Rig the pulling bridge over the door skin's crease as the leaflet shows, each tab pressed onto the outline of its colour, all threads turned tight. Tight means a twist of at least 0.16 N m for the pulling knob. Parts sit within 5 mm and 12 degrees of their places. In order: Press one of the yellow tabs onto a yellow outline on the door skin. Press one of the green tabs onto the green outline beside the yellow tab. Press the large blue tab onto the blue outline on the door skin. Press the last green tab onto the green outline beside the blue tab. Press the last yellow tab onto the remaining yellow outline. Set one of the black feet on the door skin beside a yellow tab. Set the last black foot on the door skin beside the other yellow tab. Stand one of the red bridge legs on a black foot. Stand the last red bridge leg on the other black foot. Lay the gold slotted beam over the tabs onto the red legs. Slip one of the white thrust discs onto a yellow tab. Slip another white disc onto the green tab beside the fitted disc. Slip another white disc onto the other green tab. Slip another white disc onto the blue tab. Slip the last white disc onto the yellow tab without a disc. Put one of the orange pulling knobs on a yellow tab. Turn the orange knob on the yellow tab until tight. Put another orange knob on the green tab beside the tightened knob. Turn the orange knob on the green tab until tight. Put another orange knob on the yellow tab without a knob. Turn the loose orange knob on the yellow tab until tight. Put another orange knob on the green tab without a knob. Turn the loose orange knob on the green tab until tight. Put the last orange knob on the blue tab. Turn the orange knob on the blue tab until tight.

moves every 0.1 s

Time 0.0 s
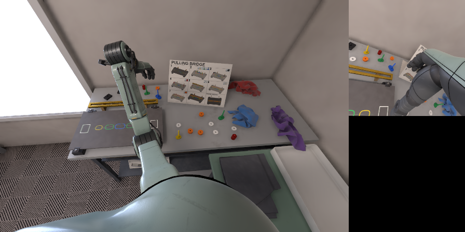C552 R461622403500600500532500595115t519487648i527625649m505626650r484626645e477630321 E518552

hold
R500497500
R500490500e500491500
R500484500e500483499
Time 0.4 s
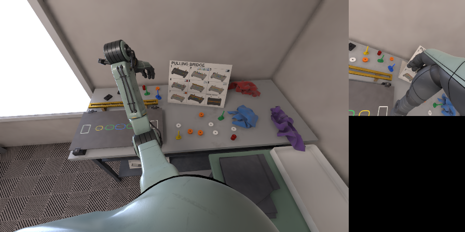C552 R461621403500600500532500595115t519487648i527625649m505626650r484626645e477631321 E518552

R500483499e500482499
R500488499e500488499
R500494500
hold
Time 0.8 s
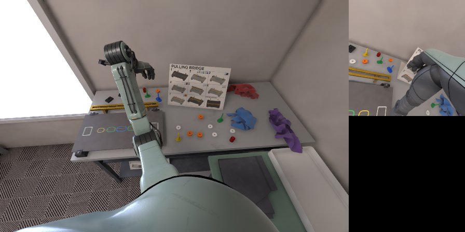C552 R461622403500600500532500595115t519487648i527625649m505626650r484626645e477630321 E518552

hold
hold
hold
hold
Ri498500500m500490500r500497500
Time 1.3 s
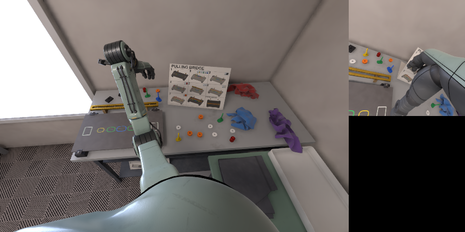C552 R461621403500600500532500595115t519487648i527625649m505626650r484626645e477630321 E518552

Ri496500500m500464493r500471500
Ri494500499m501437469r501436480
Ri494500499m502441451r502431450
Rm504466450r503454442
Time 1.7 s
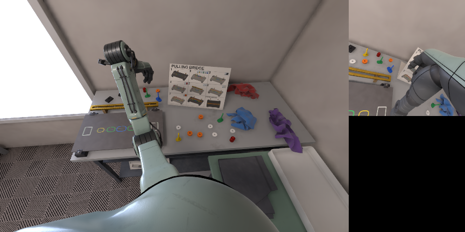C552 R461621403500600500532500595088t519487648i521625648m506563621r485563625e477630321 E518552

Rm503489470r502485459
Rm500498489r501497484
Rm500499496r500499493
Rr500501495
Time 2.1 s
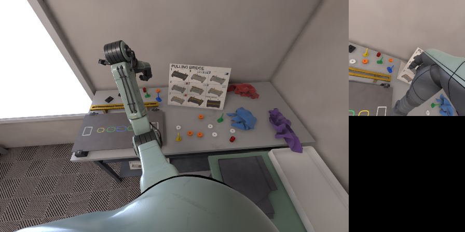C552 R461621403500600500532500595083t519487647i519625648m508553591r487547584e477630321 E518552

Rr500501496
R503503498500499500500t500503501i500490502
R509509494500498500500t500507501i500487502
R517518489500495501500t500510501i500485501
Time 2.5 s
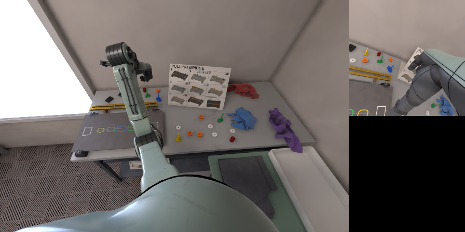C552 R463623402500600500530500595075t520490648i520616650m508552590r487548580e479632320 E518552

R525528484500493501500t500511500i500488500
R531535480500491502500t500510500i500489500
R534540477499490502500t500510500i500490500
R535542476499489501500t500510500i500489500
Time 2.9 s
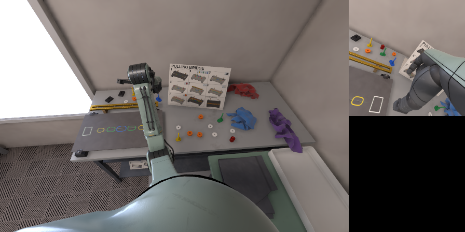C552 R476638393498600500517500599054t520503649i520601650m508552590r487548580e491646308 E518552

R535543477500489501500t500511500i500489500
R536543477500490502500t500511500i500489500
R536542476500489502500t500511500i500489500
R536542476500489502500t500511500i501490500
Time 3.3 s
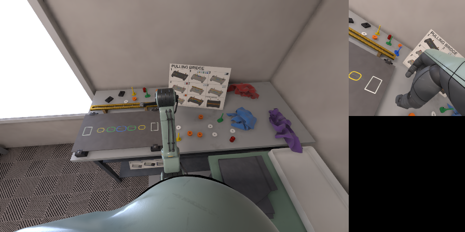C552 R491657383496600500500500600034t520517649i520588650m508552590r487548580e504659290 E518552

R536543477500490501500t500510500i500495500
R533541478500490501500t500510500i500496500
R530537480500491501500t500501500i500497500
R524529484500493501500t501509498i502486497m500500498r500500497
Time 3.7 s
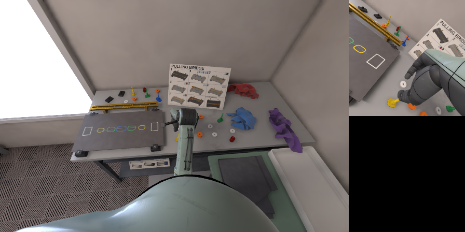C552 R506675373494600499484500599020t520527649i520582650m508552590r487548580e510665272 E518552

R516519489499495501500t500501500i500499500m500501500r500500499
R509511494t500504500
Rt500506499i500498499m500500499r500501500
Rt499500500i499503500m500500501r500500501
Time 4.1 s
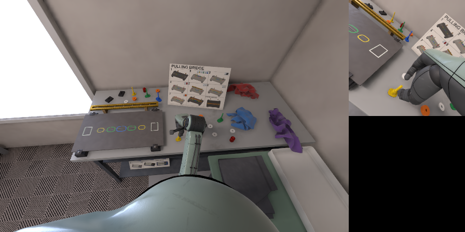C552 R511681369493600498480500598015t520532648i521578650m508553589r487549579e511666268 E518552

R500500500t499500500
Rm500500501
R500504500t500500501
R500512500501499500500
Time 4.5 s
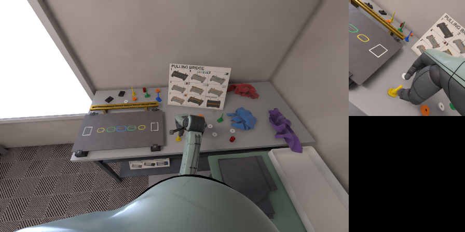C552 R511682369493600498480500598016t519532648i520581650m508553590r487548580e511666268 E518552

R500521500t500503500i500498500
R501526499t500504499
R501528499t501508498i501493499m500500497r500500498
R500528500t500503500i500499500m499500500r500500501
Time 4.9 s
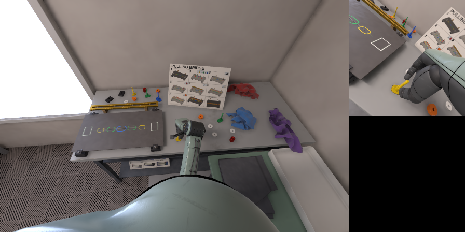C552 R511693369493600499479500598011t519536648i520578650m508553589r487548579e510667263 E518552

R500524500t500502501i500497501m500500501r500500501
R500517500t500500501r500500501
R500510500t500503500i501496500
Rt500505500i501494500
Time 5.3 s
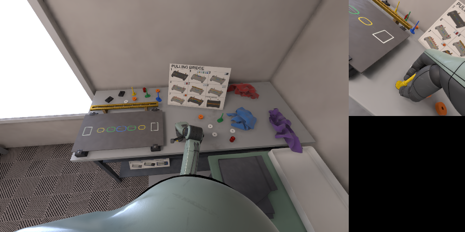C552 R511701369493600499479500598007t520538649i521575650m508553590r487548580e510667260 E518552

Ri501494500
Rt499504500i500495500
Rt500502499i500496499
Rt501510497i502490497m500500497r500500497
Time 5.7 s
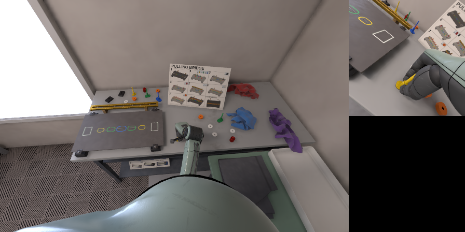C552 R511701369493600499479500598002t519541649i521571651m508553590r487548580e510667260 E518552

Rt502516494i503483493m500499496r500500496
Rt502519494i503482493
Rt502519494i503482493m500500496r500500496
R500496500m500500496
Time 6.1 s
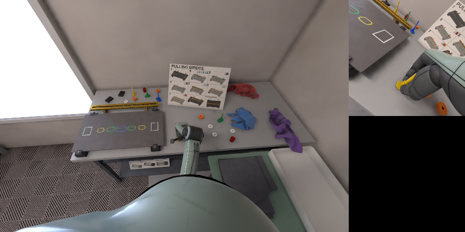C552 R511701369493600499479500598000t519542648i522569650m508552585r487548576e510667260 E518552

R500490500t503519494m500500496r500500497
R500482500m500500496r500501497
R499472500
R494464502500501499500m500500496r500501497
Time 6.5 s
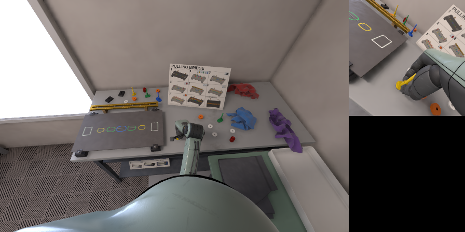C552 R511693369493600499479499598000t518543648i522569650m508552580r487549571e510667262 E518552

R484461505500502500500
R470464508500503500500t505518494m500501497r500501497
R457469513500505500500
R447476515500506500500
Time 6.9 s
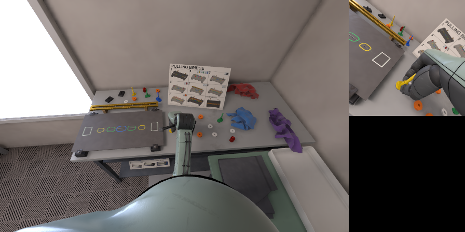C552 R498677373494600500485499599000t518543648i523569650m508553577r487550568e508665270 E518552

R442482516500506501500m500501499r500501499
R441487517500506501500
R441491517500506501500
R443496516501506501500
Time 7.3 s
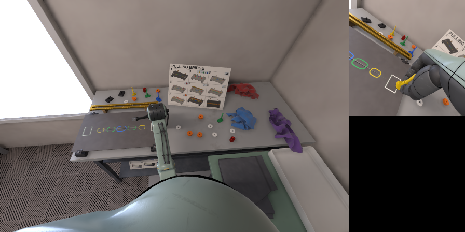C552 R472671381493600500494499600000t519543648i523569650m508554576r487551567e499662281 E518552

R446503515501506501500
R456513512501505501500
R472524508501503500500
R486528504501502500500
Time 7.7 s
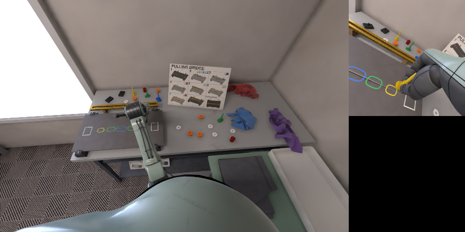C552 R453676386493600501502499600000t520543648i523569650m508554576r487551567e491659285 E518552

R496524501t504519494
R501516500
hold
hold
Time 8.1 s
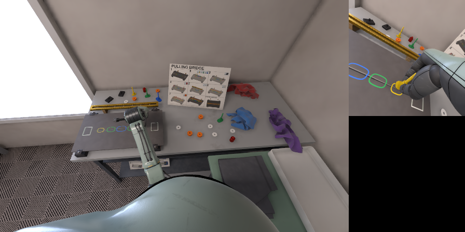C552 R451684387493600502503498600000t520543649i523569650m508554576r487551567e492660283 E518552

hold
R501507499501507501500
R501513499501513501500
R500515499500510500500
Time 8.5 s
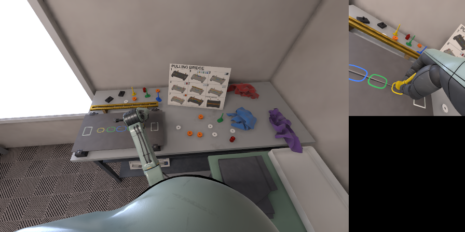C552 R452686386492600504513497599000t520543649i523569650m508554576r487551567e491661281 E518552

R500514500
R500512500
R500508500
R500504500
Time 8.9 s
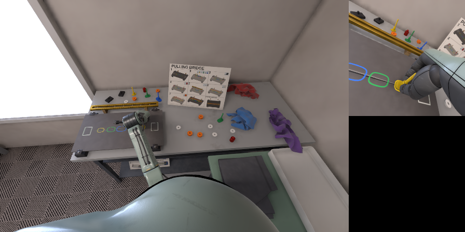C552 R452691386493600504516498599000t520543649i523569650m508554576r487551567e491661280 E518552

R500502500
R500500500
R500498500
R500497500t505519493i502483494
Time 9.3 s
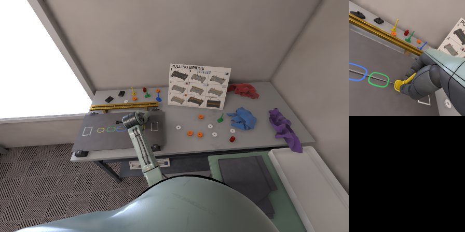C552 R452691386493600504516498599000t520543649i523569650m508554576r487551567e492661280 E518552

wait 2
R500499500t502510497i501491497
R501500500t500499500i501500500
R501500500
Rt500499500i500501500
hold
R500498500t500499500i499501500
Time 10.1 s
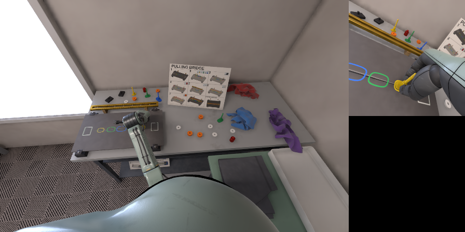C552 R452691387493600504516497599003t520540649i522571650m508554576r487551567e492661280 E518552

R500490500t500495500i499505500m500500501r500500501
R500480500t500492499i499508499m500501504r500498506
R500467500t500494500i499506500m500499508r500499506
R501457500t499500500i499500500m500496507r500499506
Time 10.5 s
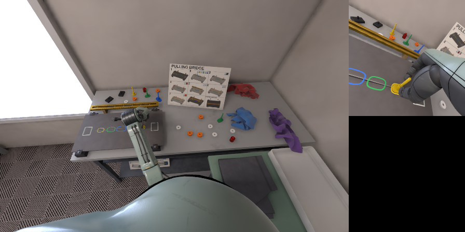C552 R452682387492600504516497599013t520534648i521578650m508554580r487550572e490660283 E518552

R505457500499501500500t499499500i499501500m500499507r500499506
R512463501499504500500t500498500i499502500m500500506r500499506
R527472505500508500500r500499504
R542482507499513499500
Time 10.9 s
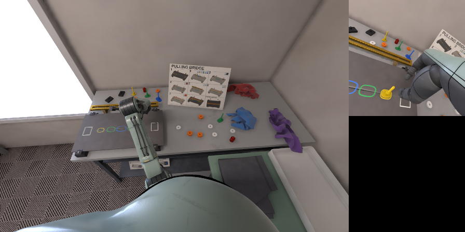C552 R458666387492600505523497597015t519532649i520580650m508552588r487549579e489657289 E518552

R553490508499516499500
R559495509500518500500
R561500509500519500500
R560502509499519499500
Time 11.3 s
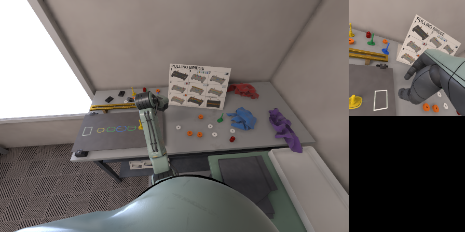C552 R483663391493600506548498588016t520532649i520580650m508552589r487548579e495657292 E518552

R560504509499519499500m499500501
R561505510500519499500
R561506510500519499500r500500501
R560507509500519499500
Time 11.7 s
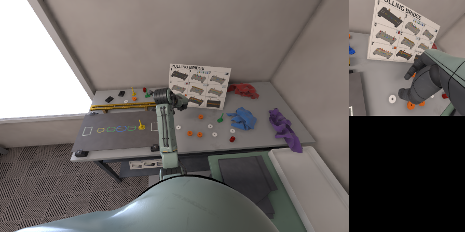C552 R510665395495600507571499571016t520532649i520580650m508552590r487548579e502656295 E518552

R560507509500519499500
R560508510500519499500
R560508510500519499500
R560509510500519499500
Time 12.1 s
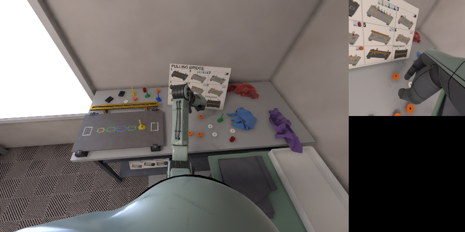C552 R537668399497600507588499547016t520532649i520580650m508552590r487548580e510652301 E518552

R560510510500519499500
R559511509500519499500
R559513510500519499500
R558514510500519500500
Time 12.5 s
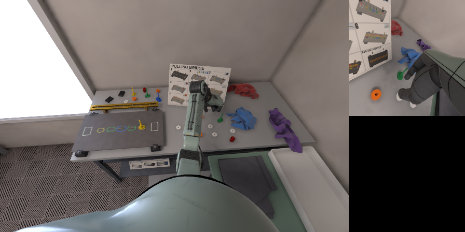C552 R564673403499600507598500520016t520532649i520580650m508552590r487548580e520646310 E518552

R553515509501517500500
R545516508501515499500
R532513505500511499500
R519509503500507499500
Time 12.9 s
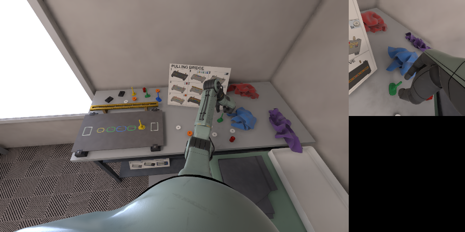C552 R582679406499600507600501499016t520532649i520580650m508552590r487548580e528637318 E518552

R508505502
hold
R500500500501500500500
hold
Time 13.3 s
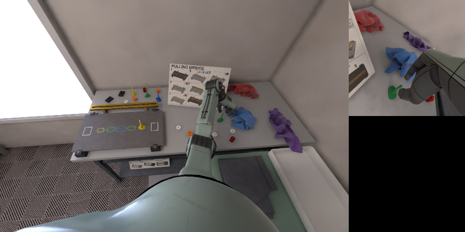C552 R586681407500600507600500494016t520532649i520580650m508552590r487548580e530635319 E518552

hold
R500509501
R500518501t500502500i500498500
R499524501499500499500i500497500r500500499
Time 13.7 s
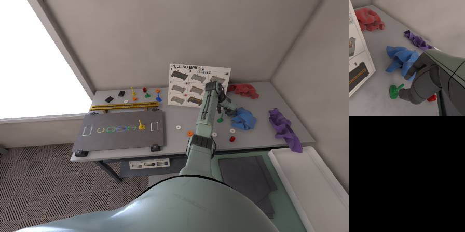C552 R586685407500600507600500494015t520532649i520580650m508552590r487548580e530635319 E518552

R499527500t500506499i501492498m500500498r500500498
R500527500t500502500i501496500m501500500r500500499
R500526500t500504500i501495500r500500501
R500520500i500498501m500500501r500500501
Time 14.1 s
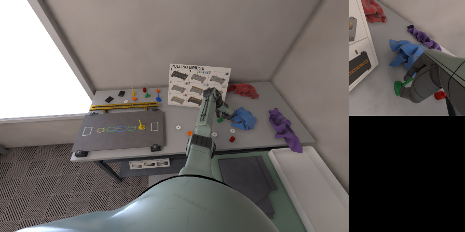C552 R586697407501600506600500494008t520536648i521575650m508552589r487548579e529635319 E518552

R500513500t500503500i500495500
R500506500t499504500i500495500
Rt500504500i501495500
Rt500504500i501495500
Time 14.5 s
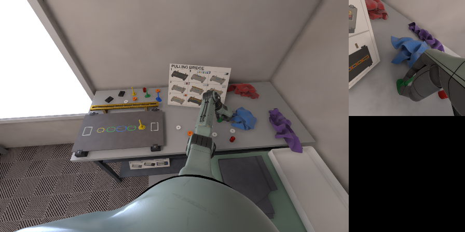C552 R586701407501600506600499494003t519539649i521570651m508552589r487548580e529635319 E518552

Rt501505499i501493498m500500499r500500499
Rt501512496i502487495m500500496r500500496
Rt502518493i503482492
Rm500500496r500500496
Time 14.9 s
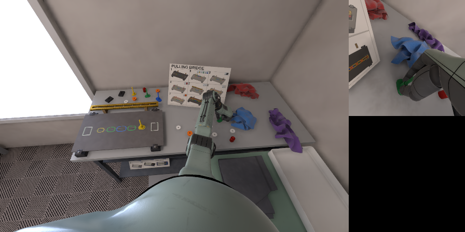C552 R586701407501600507600500494000t519540648i522568650m508552586r487549576e529635319 E518552

R500500500t502519494i503482493m500500496r500500497
R500499500m500500496r500500497
R500493500m500500496r500500497
R500486500m500500496r500501497
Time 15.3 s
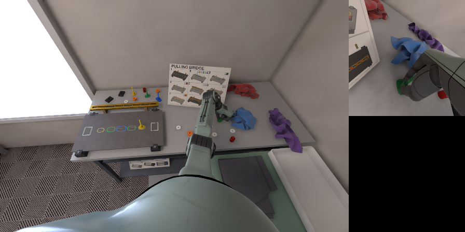C552 R586700407501600507600499494000t519541648i522568650m508553582r487549573e529635319 E518552

R499478500
R497471499500499500500t503518494i503481493m500500497r500501497
R487468498500494500500m500501497r500501497
R475469498500489500500
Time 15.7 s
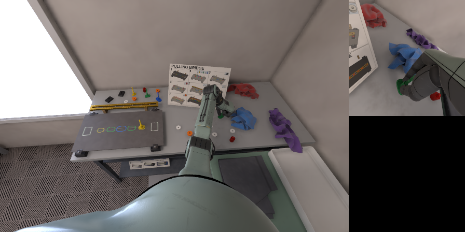C552 R585690407501600507600499496000t519541648i522568650m508553578r487550570e528638317 E518552

R464473497499485500500
R455477495499481500500r500502499
R448480495500478500500
R444481495500476501500
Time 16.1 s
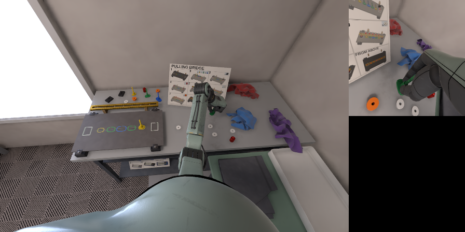C552 R564677405499600507597499526001t519541648i522568650m508554576r487552567e520647309 E518552

R441483494499475501500
R440484494499474500500
R439486494499474500500
R439487494499474501500
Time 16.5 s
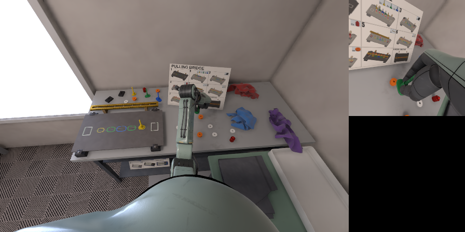C552 R538669403498600506579498561001t519541648i522568650m508554576r487552567e512652301 E518552

R439488494500473501500
R439488494500473501500
R438489493499473501500
R438490494499473501500
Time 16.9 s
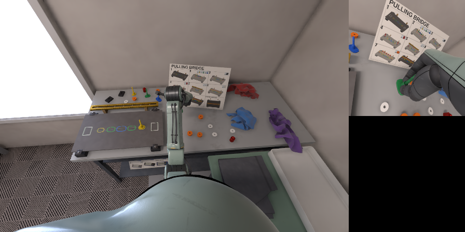C552 R510664400496600504548498588001t519541648i522568650m508554576r487552567e505655297 E518552

R438492494499472501500
R438492493500471501500
R438493493500471502500t504518494m500500499
R438495492499471502500
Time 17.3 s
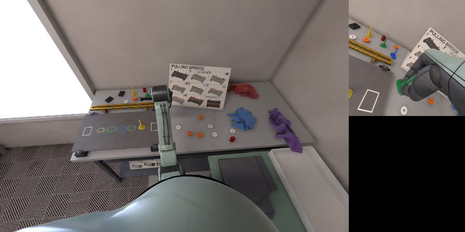C552 R483660397495600502507499600001t519541648i522568650m508554576r487552567e499655297 E518552

R438498492500470501500
R438501492500468501500
R441505491500468501500
R445509490500468501500
